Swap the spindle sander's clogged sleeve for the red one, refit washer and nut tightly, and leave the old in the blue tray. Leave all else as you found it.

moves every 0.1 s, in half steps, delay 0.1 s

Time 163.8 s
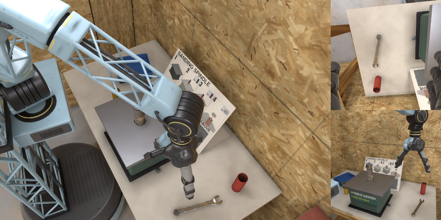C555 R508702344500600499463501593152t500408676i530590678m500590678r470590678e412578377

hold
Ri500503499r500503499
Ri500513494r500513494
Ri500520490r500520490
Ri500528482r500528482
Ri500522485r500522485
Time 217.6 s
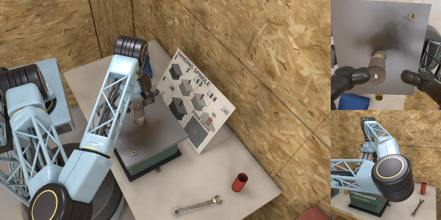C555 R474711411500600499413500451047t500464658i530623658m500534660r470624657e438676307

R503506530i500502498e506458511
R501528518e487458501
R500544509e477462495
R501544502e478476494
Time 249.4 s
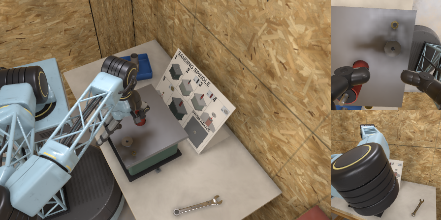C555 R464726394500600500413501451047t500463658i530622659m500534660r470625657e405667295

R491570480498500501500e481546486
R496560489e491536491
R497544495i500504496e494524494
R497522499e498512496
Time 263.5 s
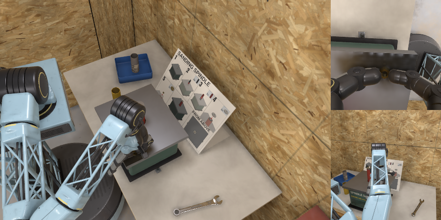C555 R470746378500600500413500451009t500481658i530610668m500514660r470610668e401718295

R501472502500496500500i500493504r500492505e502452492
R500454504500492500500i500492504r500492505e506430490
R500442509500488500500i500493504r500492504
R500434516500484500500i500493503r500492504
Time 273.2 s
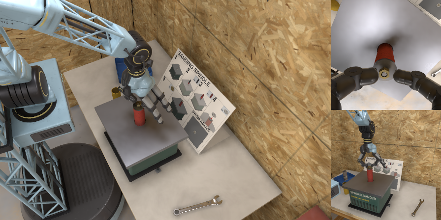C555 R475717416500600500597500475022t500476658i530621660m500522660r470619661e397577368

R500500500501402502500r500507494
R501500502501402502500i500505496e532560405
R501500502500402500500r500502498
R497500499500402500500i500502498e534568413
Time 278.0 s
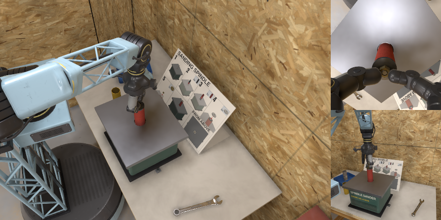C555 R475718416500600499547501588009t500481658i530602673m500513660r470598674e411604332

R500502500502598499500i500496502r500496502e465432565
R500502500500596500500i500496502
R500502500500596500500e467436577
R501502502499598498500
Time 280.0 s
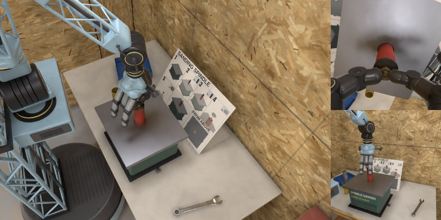C555 R474718415500600500419500442009t500482658i530595676m500515660r470595676e392568406

R500502504500536500500
hold
hold
R500500500500500500500
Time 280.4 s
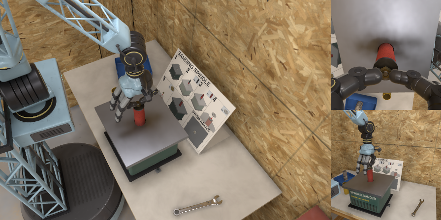C555 R474718415501600500410501456009t500482658i530595676m500515660r470595676e391568407

hold
hold
hold
R500500500500500500500
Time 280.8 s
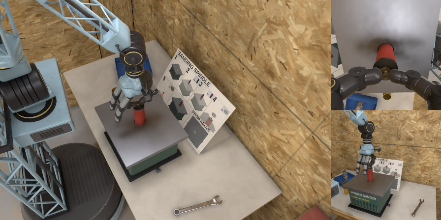C555 R474718415501600500410501457009t500482658i530595676m500515660r470595676e391568407

hold
hold
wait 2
R501502502501496502500t500502498m500495498
R500502504501494502500t500501500m500499500
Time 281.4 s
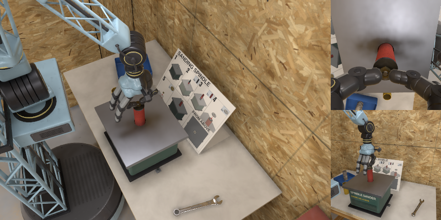C555 R474718415501600500410500456009t500482658i530595676m500515660r470595676e391568407

R500502504500492500500t500499500m500501500
R500502504500484500500
R501502502500456500500t500498500m500501500
R502502499500430500500t500497500i500502499m500502500r500502499
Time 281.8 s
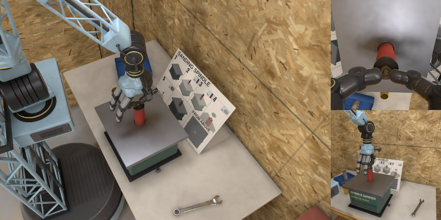C555 R474718416500600500415500447012t500482658i530595676m500516660r470595676e392568406

R502502499500416500500t500494500i500504498m500505500r500504498e504502482
R502500499500414500500t500496500i500516491m500506500r500515492
R501500497500414500500i500520489r500520488
R500500500500412500500i500517490m500501500r500520488e504502475
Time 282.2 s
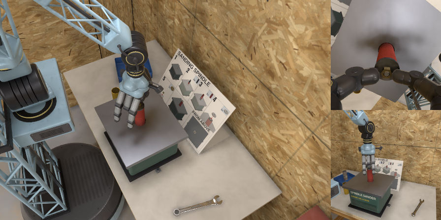C555 R475718415500600500462500407021t500477658i530603671m500522660r470603672e392568403

R500500500500410500500i500512492r500516489
R501500497500406500500i500510492r500510492e507506455
R500500500500404500500i500508493r500505495
R500500500501402502500i500506495r500503497e511514428
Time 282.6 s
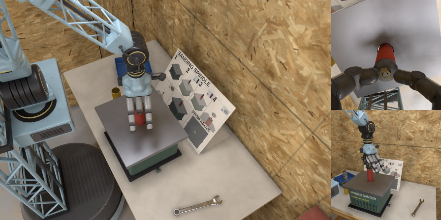C555 R475718416500600500531499405022t500476658i530620660m500522660r470622660e393569394

R500500500501402502500r500503497
R503500501500402500500r500503497e515526407
R501500502500402500500r500503497
R500500500500402500500r500503497
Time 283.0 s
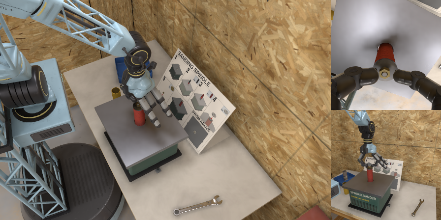C555 R475718416500600500587500451022t500476658i530625657m500522660r470619662e396575375

R500500500500402500500r500503497e524546398
R498500501501402502500r500503497
R500502500501402502500r500507494
R501502502500402500500
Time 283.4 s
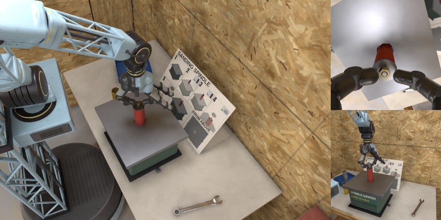C555 R475718416500600500597500524022t500476658i530625657m500522660r470617663e401586353

R499500503500402500500r500507494e534566413
R498500501500404500500
R500500500500404500500
R496500502498402501500e539576430
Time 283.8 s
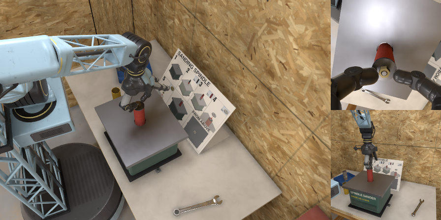C555 R475718416500600500556499583022t500476658i530625657m500522660r470624657e408600335

R498500501498402501500
R499502498501404502500
R498500501500406500500
R498500501500408500500e536572457
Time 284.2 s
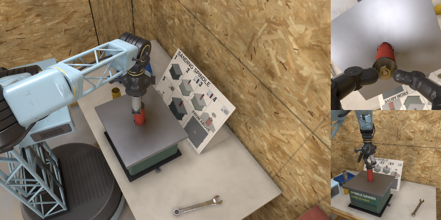C555 R475718416500600501485499599022t500476658i530625657m500522660r470625657e415617322

R500500500498408501500
R499502498498408501500
R497500499500412500500e530568472
R497500499500442500500
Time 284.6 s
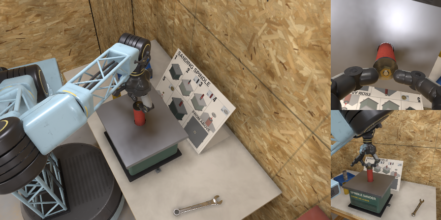C555 R474718416500600500425500566022t500476658i530625657m500522660r470625657e422633314

R500502500500478500500
R499500503
hold
Rt500501500m500499500
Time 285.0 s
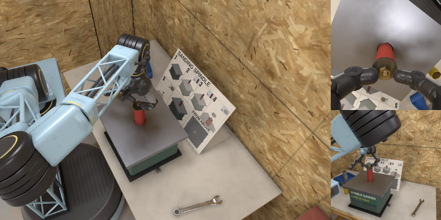C555 R474718416500600500414500552022t500476658i530625657m500522660r470625657e423635313

Rt500504500m500495500
Rt500505500
R498498501500504500500m500495500
R498498501500506500500t500503501m500495500
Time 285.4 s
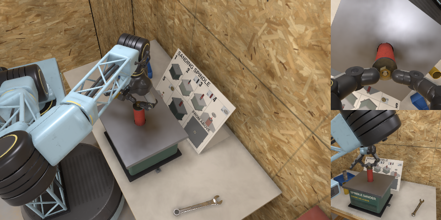C555 R474718416500600500415500552015t500480658i530625657m500518660r470625657e423634313

R499500503500512500500t500503500m500495500
R501500502500522500500t500498500m500495500
R501500502500548500500m500495500
R501500502500574500500t500502498i500499501m500497498r500499500e477446524
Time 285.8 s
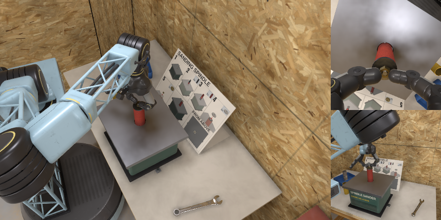C555 R474718416500600500427500569010t500480658i530625657m500514661r470625657e421629316

R503502501500588500500t500505498i500494505m500494496r500496503
R502502499500594500500t500507497i500493506m500492495r500492506e467432536
R502500499500594500500i500493506r500492506
R500500500500594500500i500492506m500491495r500492506e466430546
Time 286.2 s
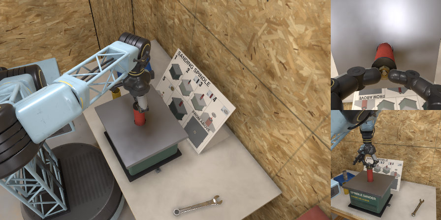C555 R474718417500600500479500598009t500480658i530620661m500513660r470619661e415614324

R500500500500594500500i500492506r500492506
R500500500500596500500i500492506r500492505
R500500500500598500500i500492505m500491496r500492505e463428566
R500500500499598498500i500492505r500492505
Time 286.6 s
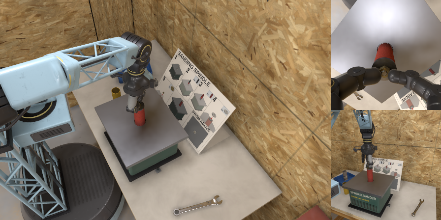C555 R475718416500600500549500587009t500481658i530611668m500513660r470610668e408598337

R500500500499598498500i500492505r500492505e465432577
R500500500500598500500i500492504r500492504
R500502500500600500500r500491504
R498502501499600498500e468442595
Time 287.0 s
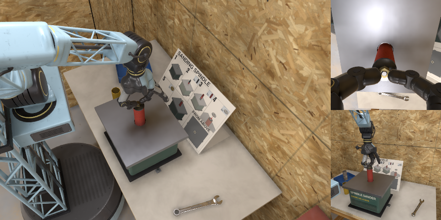C555 R475718416499600500595501531009t500480658i530601674m500513660r470600673e401584356

R498502501499598498500i500496502m500492496r500496502
R499502498500598500500
R498502501500598500500e478460601
R498502501500598500500
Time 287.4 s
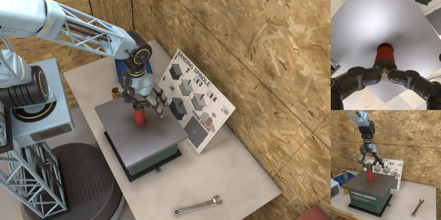C555 R475718416500600500591500458009t500481658i530596676m500513660r470595676e396574377

R498502501500598500500e483472594
R496502502498598501500e488478586
R496502502498598501500
R496502502500596500500e493490558
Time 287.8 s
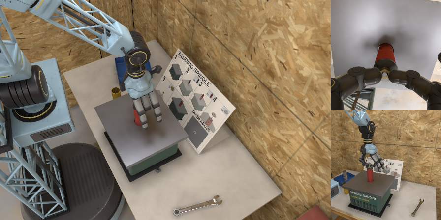C555 R475718415500600500529500404009t500481658i530596676m500514660r470595676e393569396

R496502502500592500500
R497502504500590500500
R497502504498590501500
R496502505498588501500e500498512
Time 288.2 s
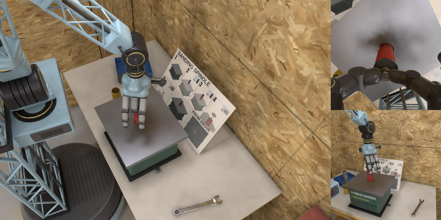C555 R475718415500600500468500405009t500482658i530596676m500515660r470595676e392568404

R497502504500584500500
R496502505500584500500
R497502506500582500500
R498502505501566502500
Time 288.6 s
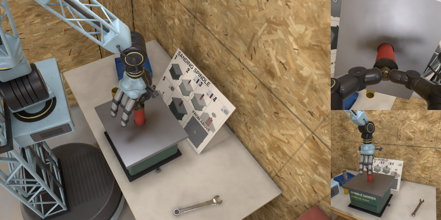C555 R474718415500600500417500444009t500482658i530596676m500515660r470595676e391568407

R500502504501534502500
hold
hold
R500500500500500500500
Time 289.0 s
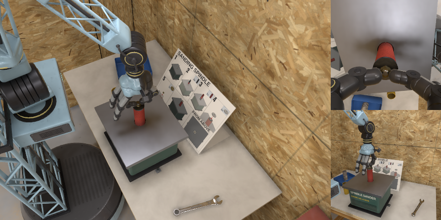C555 R474718415500600500406500465009t500482658i530596676m500515660r470595676e392568407

hold
hold
hold
R501502502500496500500i500499500m500491496
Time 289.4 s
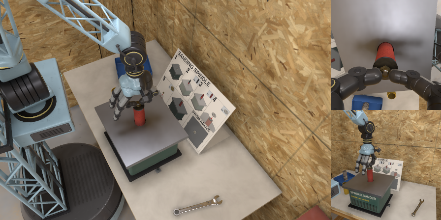C555 R474718415500600500406500465009t500482658i530596676m500514661r470595676e392568407

R500502504500494500500t500502499m500496498
R500502504500492500500t500499500i500501500m500499500
R500502504500484500500i500501500m500501500
R501502502500458500500t500498500
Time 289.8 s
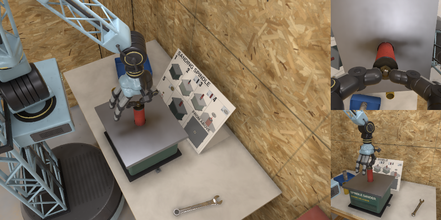C555 R474718416500600500408500460010t500482658i530596676m500515661r470595676e392568407

R502502499500432500500m500501500
R502502499500418500500t500497500m500502500
R502500499500414500500t500495500i500505497m500506499r500505498e503502485
R502500499500414500500t500496500i500516491m500506499r500517491
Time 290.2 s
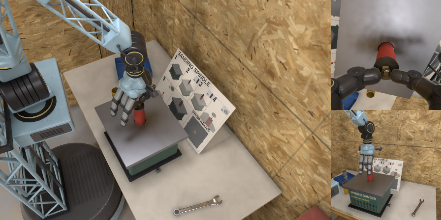C555 R474718416500600500439500421015t500480658i530596676m500518661r470595676e392568405

R501500497500414500500i500520487m500505499r500520489
R500500500500414500500t500499500i500518488m500501500r500519488e503502480
R501500502500414500500i500514489m500499500r500514489
R502500499500412500500i500509493r500510492
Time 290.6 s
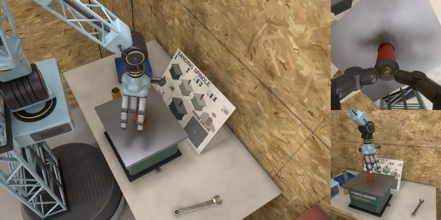C555 R474718416500600499500499400023t500476658i530616664m500523660r470616664e393568401

R500500500500408500500i500506495e505506463
R498500501501404502500i500504497
R501500497503402501500r500501499
R503500501502402499500e512518423
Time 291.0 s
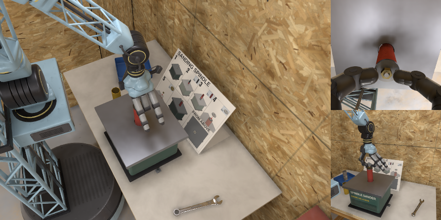C555 R475718416500600500565500424022t500476658i530624657m500522660r470624657e394570391

R499500503500402500500
R500500500500402500500e519530403
R500500500500402500500
R498500501500402500500e525544400
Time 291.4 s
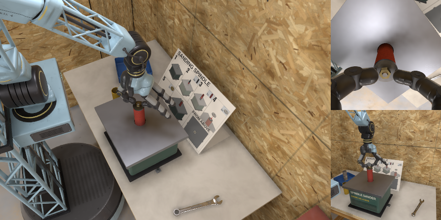C555 R475718416500600500599500489022t500476658i530625657m500522660r470625657e397576371

R498500501500404500500
R500500500501404502500
R500500500498402501500e535564406
R500502500500402500500
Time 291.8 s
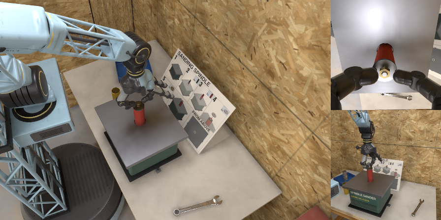C555 R475718416500600500581500559022t500476658i530625657m500522660r470625657e403588349

R498502501500402500500
R498500501500402500500
R499500503498402501500
R498500501498402501500e540576437
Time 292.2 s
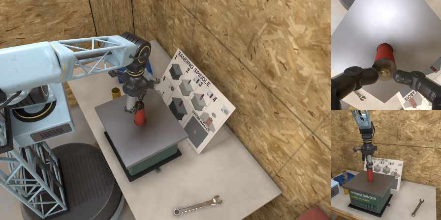C555 R474718416500600500519500598022t500476658i530625657m500522660r470625657e410603332

R497500499500404500500
R497500499500406500500
R499502498498408501500
R500502500498408501500e538572461
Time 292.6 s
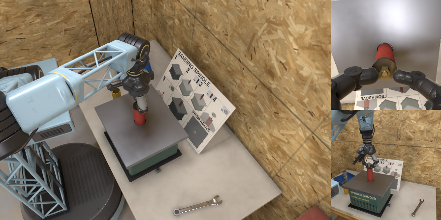C555 R474718416500600500449500586022t500476658i530625657m500522660r470625657e417620320

R500500500500432500500
R500500500500468500500
hold
hold
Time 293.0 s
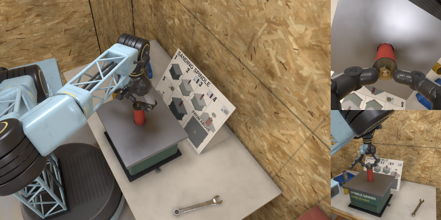C555 R474718416500600500419500558022t500476658i530625657m500522660r470625657e420627316

hold
R500500500500502500500t500504500m500497500
R500500500500504500500t500505500m500495500
R499500498500504500500
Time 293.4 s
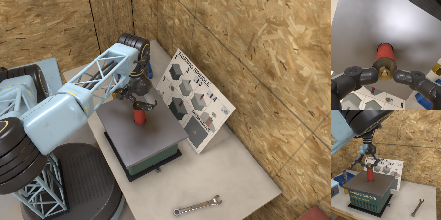C555 R474718416500600500419500559019t500477658i530625657m500520660r470625657e420627317

R499498498500506500500t500504500m500495500
R500498500500514500500t500503500m500495500
R501500502500528500500t500503500m500495500
R499500503500554500500t500498500m500495500
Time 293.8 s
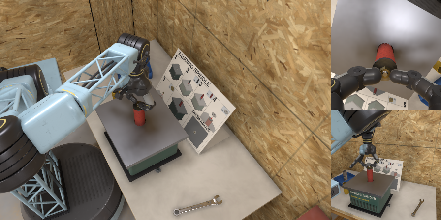C555 R474718416500600500425500566010t500481658i530625657m500515660r470625657e419624318

R499500503500580500500t500501498i500499501m500497498r500499501e473440533
R501502502500592500500t500503497i500495504m500495496r500494505
R502502499500596500500t500506496i500493506m500493495r500493506
R502500499500598500500t500506497i500493506r500493506e465428553
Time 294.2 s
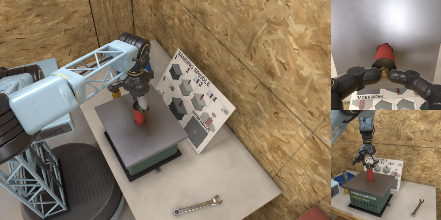C555 R474718416500600500475500597010t500481658i530622659m500514660r470622659e412609328

R500498500500598500500i500492506r500492506
R502500499500596500500i500492506r500492506
R500500500500596500500i500492506m500492496r500492506e466432571
R500500500499596498500i500492505r500492505
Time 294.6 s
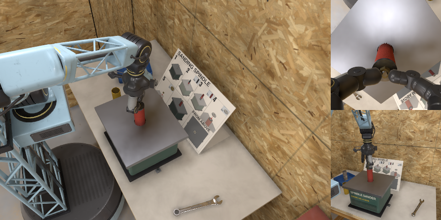C555 R475718416499600500547501588010t500481658i530613666m500514659r470613667e406594342

R500500500499596498500i500492505r500492505e467438582
R500500500500598500500i500493504
R500500500502598499500i500493504r500493504
R500500500499596498500
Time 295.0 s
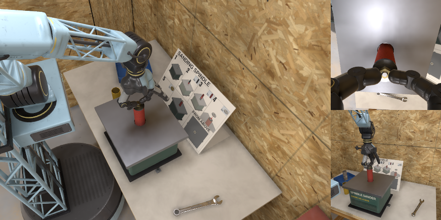C555 R475718416499600500594500534010t500481658i530604672m500514659r470605672e399581362

R500500500499596498500i500495503e477456595
R500500500500596500500
R500500500500596500500i500497501r500498501
R500500500498596501500e483474594
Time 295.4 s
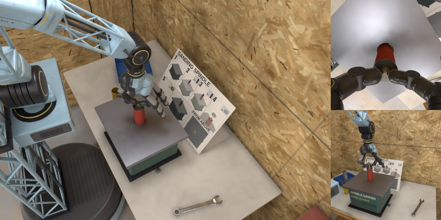C555 R475718416500600500589500454010t500481658i530599675m500514659r470600675e395572383

R498500501500598500500
R498500501500598500500i500497501r500498500e490486569
R498500501498596501500
R498502501498592501500r500498501
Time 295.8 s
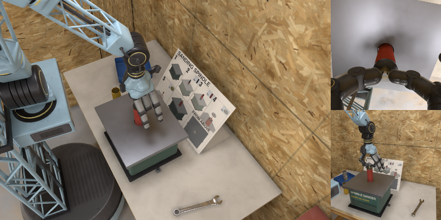C555 R475718415500600500543500410010t500482658i530596676m500515660r470597675e393569398

R498502501500588500500m500491496r500498501e495496532
R498500501500586500500
R496502502500586500500
R497502504498584501500
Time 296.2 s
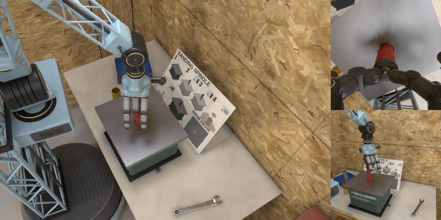C555 R474718415500600500477500403010t500482658i530595676m500515660r470595676e392568405

R497502504498584501500e500500504
R497502504500584500500
R497502504500584500500
R497502504500580500500
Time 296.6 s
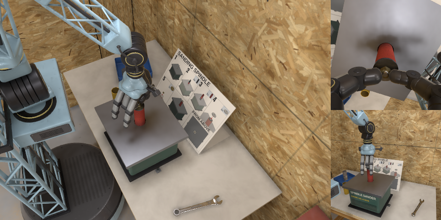C555 R474718415500600500423500436009t500482657i530595676m500515660r470595676e392568407

R499502503500554500500
R499502503500522500500
hold
hold
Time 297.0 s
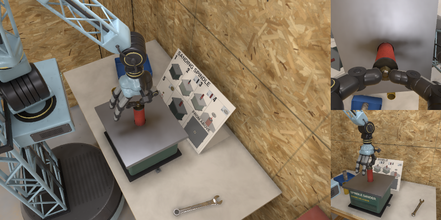C555 R474718415501600500406501465010t500482657i530595676m500515660r470595676e392568408

R500500500500500500500
hold
hold
hold
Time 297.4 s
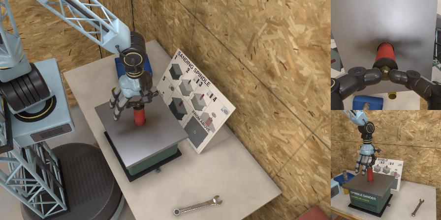C555 R474718415501600500406501466009t500482658i530595676m500514660r470595676e391568408

R501500502500496500500t500503499m500494497
R499502503498494501500t500501499m500498499
R499502503498492501500t500499500m500501500
R501502502500484500500
